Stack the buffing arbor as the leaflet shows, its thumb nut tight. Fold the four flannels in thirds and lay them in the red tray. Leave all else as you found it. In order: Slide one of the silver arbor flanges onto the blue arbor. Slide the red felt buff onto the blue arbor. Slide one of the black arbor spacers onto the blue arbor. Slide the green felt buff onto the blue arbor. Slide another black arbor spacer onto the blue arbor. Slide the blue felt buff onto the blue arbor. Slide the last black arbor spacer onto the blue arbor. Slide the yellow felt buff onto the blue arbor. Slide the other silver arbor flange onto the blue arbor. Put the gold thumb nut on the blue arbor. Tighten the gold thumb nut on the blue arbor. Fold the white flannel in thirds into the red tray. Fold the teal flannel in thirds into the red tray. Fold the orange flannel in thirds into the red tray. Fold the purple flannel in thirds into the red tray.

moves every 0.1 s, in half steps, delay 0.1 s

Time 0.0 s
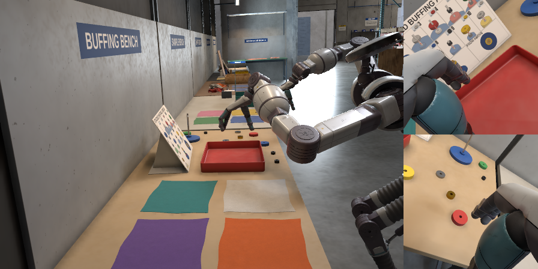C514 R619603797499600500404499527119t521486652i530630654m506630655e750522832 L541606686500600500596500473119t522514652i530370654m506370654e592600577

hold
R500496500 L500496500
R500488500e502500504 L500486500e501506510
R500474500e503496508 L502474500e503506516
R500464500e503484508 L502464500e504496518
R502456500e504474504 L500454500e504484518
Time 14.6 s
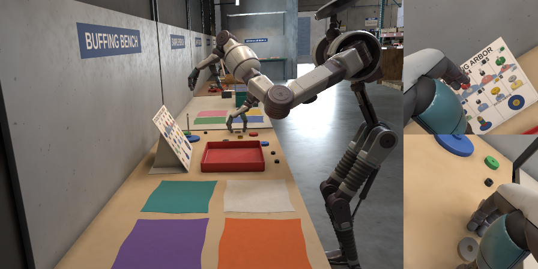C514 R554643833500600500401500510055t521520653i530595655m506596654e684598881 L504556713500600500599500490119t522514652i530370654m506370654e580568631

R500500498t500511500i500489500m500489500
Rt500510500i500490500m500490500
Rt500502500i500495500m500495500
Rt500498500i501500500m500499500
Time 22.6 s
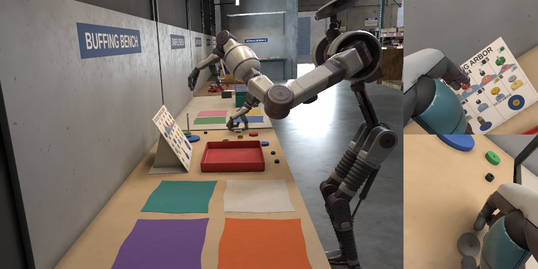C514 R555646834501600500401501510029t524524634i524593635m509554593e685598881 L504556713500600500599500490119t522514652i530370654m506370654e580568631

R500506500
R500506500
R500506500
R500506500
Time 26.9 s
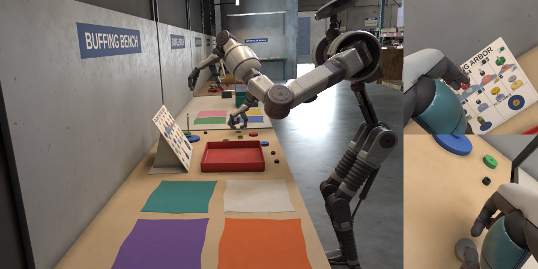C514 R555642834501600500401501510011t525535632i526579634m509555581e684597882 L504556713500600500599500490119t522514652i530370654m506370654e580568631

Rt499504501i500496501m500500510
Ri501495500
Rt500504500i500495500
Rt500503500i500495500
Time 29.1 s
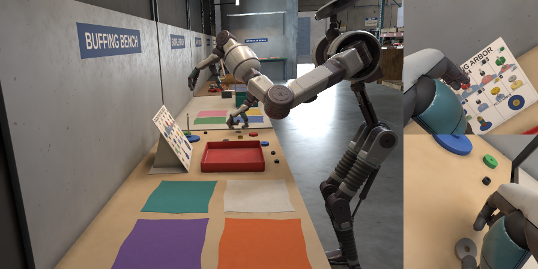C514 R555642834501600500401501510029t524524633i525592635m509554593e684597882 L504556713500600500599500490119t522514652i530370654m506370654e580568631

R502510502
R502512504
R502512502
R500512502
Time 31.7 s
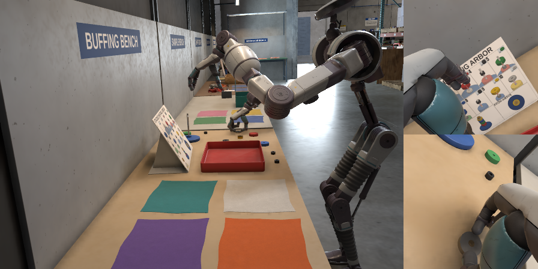C514 R555647835500600500401500510017t525531633i526583635m509554586e686598881 L504556713500600500599500490119t522514652i530370654m506370654e580568631

hold
Rm500500496
hold
hold
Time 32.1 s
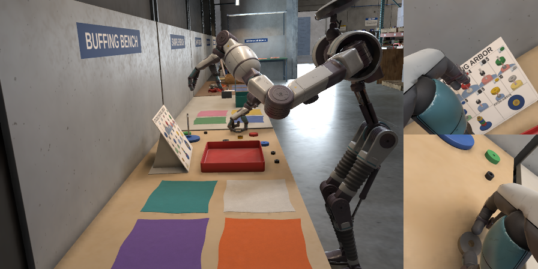C514 R555647835500600500401500510017t525531634i526583635m509554581e686598881 L504556713500600500599500490119t522514652i530370654m506370654e580568631

Rm500501498
R500500500
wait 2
R500498500
hold
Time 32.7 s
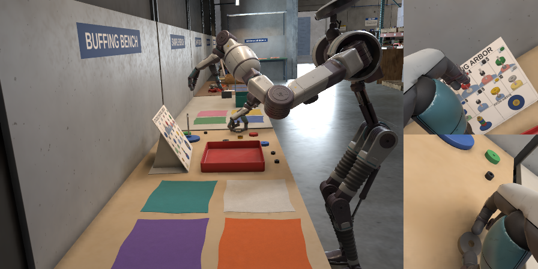C514 R555647835500600500401500510018t525531634i526583635m509555579e686598881 L504556713500600500599500490119t522514652i530370654m506370654e580568631

R500496500
R500494500
R500492500
R500492500
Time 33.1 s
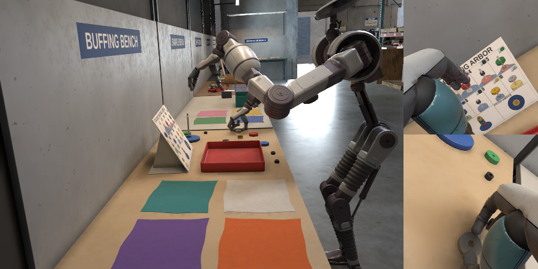C514 R555646835500600500401500510018t525531634i526583635m509555579e686598881 L504556713500600500599500490119t522514652i530370654m506370654e580568631

R500492500
R500492500
R500492500
R500496500
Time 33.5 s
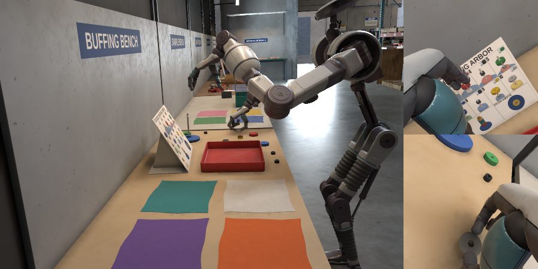C514 R555645835500600500401500510018t525531634i526583635m509555579e686597881 L504556713500600500599500490119t522514652i530370654m506370654e580568631

hold
hold
R498488500
R496476500
R494460497
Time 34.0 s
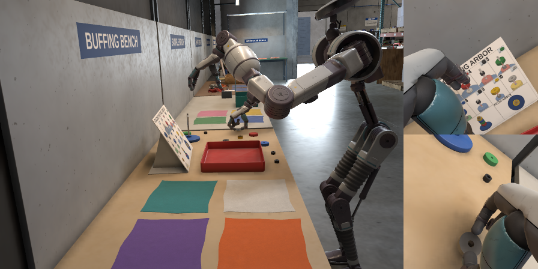C514 R555643835500600500401500510018t525531634i526583635m509555579e685597882 L504556713500600500599500490119t522514652i530370654m506370654e580568631

R492448497
R486436497
R480430494498500498500
R473430490
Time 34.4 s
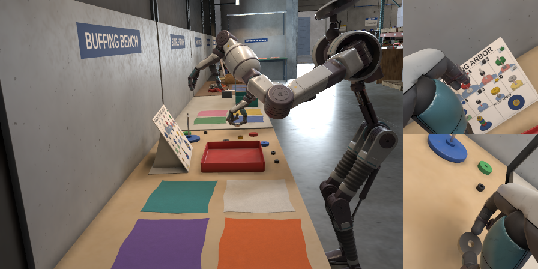C514 R553632834500600500401500510018t525531634i526583635m509555579e680594883 L504556713500600500599500490119t522514652i530370654m506370654e580568631

R467432487
R461438485
R455442482498500500500
R448448477
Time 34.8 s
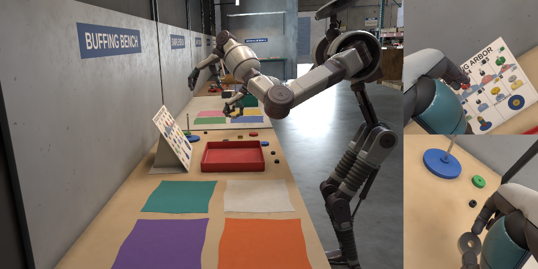C514 R546618832501600499401501510018t525531634i526583635m509555579e669594881 L504556713500600500600500490119t522514652i530370654m506370654e580568631

R444454477
R440462475
R436466472
R434468470
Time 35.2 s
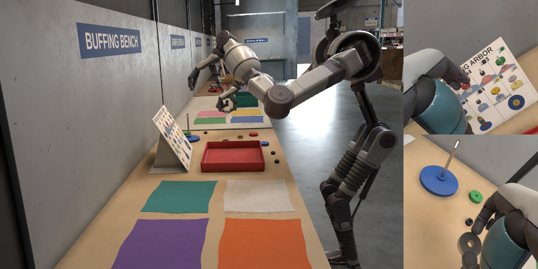C514 R535610828501600498401501510018t525531634i526583635m509555579e657595877 L504556713500600500600500490119t522514652i530370654m506370654e580568631

R436468472
R436468472498500502500
R436470472
R434472472
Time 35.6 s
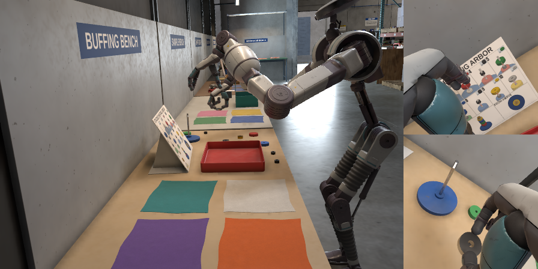C514 R520603821501600497401501510018t525531634i526583635m509555579e638595867 L504556713500600500600500490119t522514652i530370654m506370654e580568631

R434472472500500500500e433482466
R434476472
R434478472t500510496i501490497m500501500
R432484472
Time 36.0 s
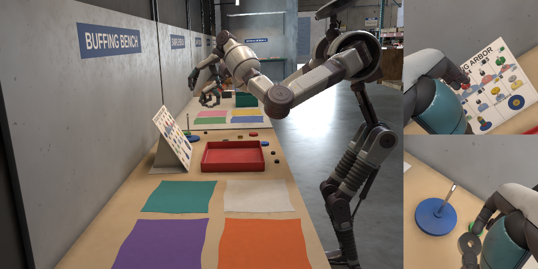C514 R508598816502600497401502510018t525531634i526583635m509555579e627592862 L504556713500600500600500490119t522514652i530370654m506370654e580568631

R430486472498500502500
R430490470t501509497i502490496
R430496470t501504499i501495498
R432500472t499494503i499503503m500498514
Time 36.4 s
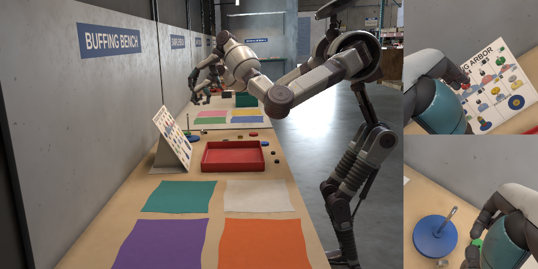C514 R494595810502600496400502510003t525541630i527573632m509556579e615588852 L504556713500600500600500490119t522514652i530370654m506370654e580568631

R457502482t499496503i499501504
R485502493t499500502i500499503
Rt500504501
Rt500506500i501495500
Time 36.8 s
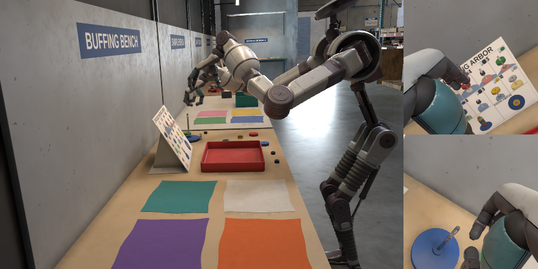C514 R484595806502600496400502510003t524539633i527571635m509554592e608586846 L504556713500600500599500490119t522514652i530370654m506370654e580568631

R500500500500500500500t500506500i500495500
Ri500495500
Rt500504500
Rt500504500
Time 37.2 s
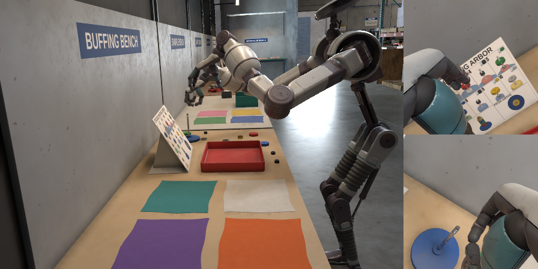C514 R485595806502600496400502510000t524546633i528566635m509554593e608586846 L504556713500600500599500490119t522514652i530370654m506370654e580568631

R504500500500498500500t500499500i499506500
R508500499500494500500t500494500i499510500
R512500495500486500500t500490500i499512500
R519500490500478500500t500489500i499512500
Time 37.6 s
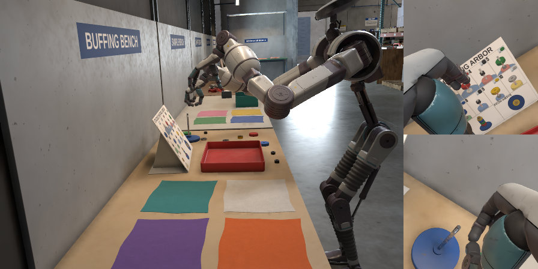C514 R486595806502600496400502507000t524544633i527573635m509554593e609586847 L504556713500600500599500490119t522514652i530370654m506370654e580568631

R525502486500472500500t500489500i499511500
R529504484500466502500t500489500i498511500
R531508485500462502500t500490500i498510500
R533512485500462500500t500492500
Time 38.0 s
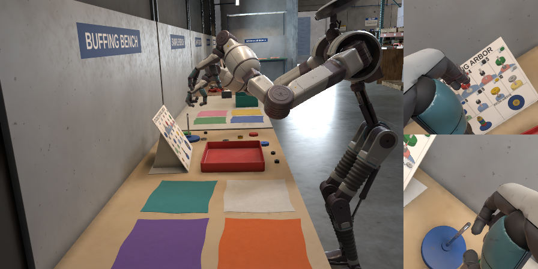C514 R491596803501600497401501485021t524530633i525587635m509554593e612588850 L504556713500600500599500490119t522514652i530370654m506370654e580568631

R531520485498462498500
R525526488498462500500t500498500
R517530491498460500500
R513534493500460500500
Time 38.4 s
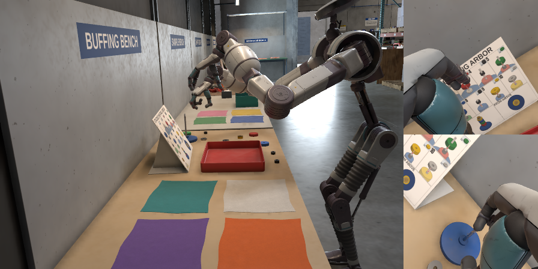C514 R497600800501600498409500459029t524524633i524592635m509554593e616589853 L504556713500600500599500490119t522514652i530370654m506370654e580568631

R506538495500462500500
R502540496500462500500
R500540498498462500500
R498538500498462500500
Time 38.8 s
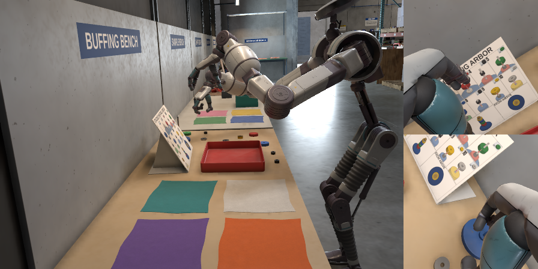C514 R498607799501600499422500438029t524524633i524592635m509554593e616590853 L504556713500600500599500490119t522514652i530370654m506370654e580568631

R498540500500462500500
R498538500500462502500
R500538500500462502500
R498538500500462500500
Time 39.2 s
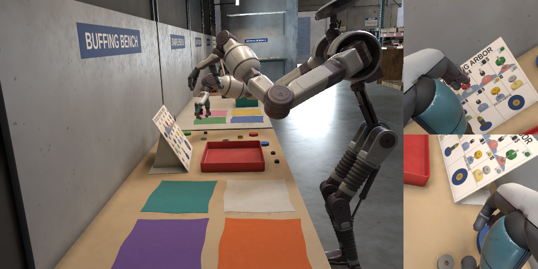C514 R498616799500600499445499417029t524524633i524592635m509554593e613590849 L504556713500600500599500490119t522514652i530370654m506370654e580568631

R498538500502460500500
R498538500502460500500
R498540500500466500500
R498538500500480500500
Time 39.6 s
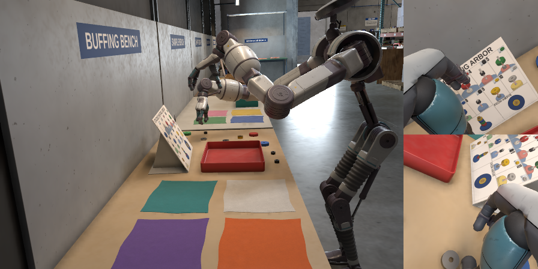C514 R497624799500600500470499405029t524524633i524592635m509554593e608588845 L504556713500600500600500490119t522514652i530370654m506370654e580568631

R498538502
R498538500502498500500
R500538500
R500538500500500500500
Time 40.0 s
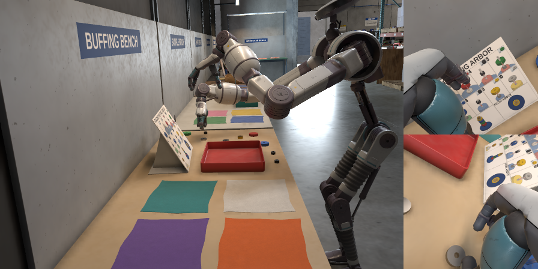C514 R497632799500600500476500403029t524524633i524592635m509554593e608590842 L504556713500600500599500490119t522514652i530370654m506370654e580568631

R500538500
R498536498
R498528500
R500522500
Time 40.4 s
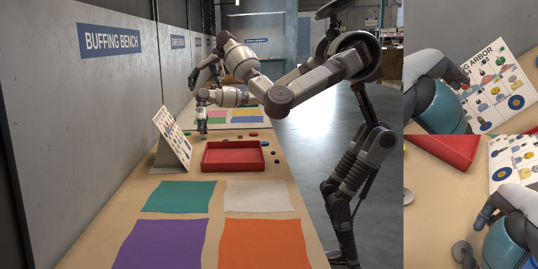C514 R496639799500600500476500403029t524524633i524592635m509554593e608592841 L504556713500600500599500490119t522514652i530370654m506370654e580568631

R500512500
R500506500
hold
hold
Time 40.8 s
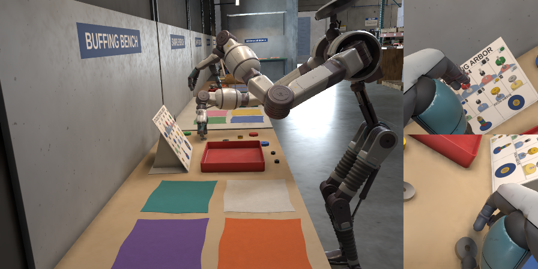C514 R496642799500600500476500403029t524524633i524592635m509554593e608592840 L504556713500600500599500490119t522514652i530370654m506370654e580568631

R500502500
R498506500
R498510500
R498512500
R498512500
